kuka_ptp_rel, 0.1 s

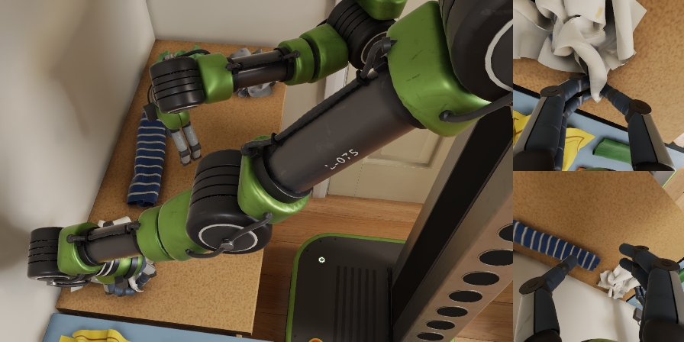R joints -34 7 95 -40 -95 -102, 479 -37 926, 0 0 -100, -64 77 0, 60, tips 0 -39 145, 12 37 147, -12 38 146. L joints 4 31 33 18 -103 16, 536 203 783, 0 -10 -100, -91 -40 4, 2, tips 0 7 146, 12 -12 147, -12 -12 147. Torso joints 744. Base. Camera 223 535 1697, 10 -56 -82, -99 -14 -3

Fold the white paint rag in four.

R: GRIP(59.6)
L: PTP_REL {A1 0.03, A2 0.20, A3 -0.34, A4 -0.03, A5 0.13, A6 -0.07}
L: GRIP(0.0)
L: SET_thumb({thumb_x 0.0, thumb_y -1.7, thumb_z 0.0})
L: SET_index({index_x 0.0, index_y 1.4, index_z 0.0})
L: SET_middle({middle_x 0.0, middle_y 1.5, middle_z 0.0})
